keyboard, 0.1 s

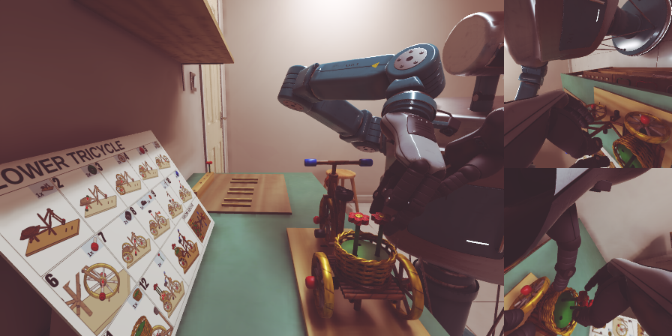R 178 144 293, -34 94 6, -20 -1 -98, 24, tips 14 20 125, 15 74 126, 7 43 70. L 258 131 337, -75 66 -1, -22 -27 -94, 30, tips 15 -25 124, 21 -69 125, 4 -69 125. Base. Camera 1121, 0 25 97, 100 1 0

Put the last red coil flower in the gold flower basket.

-
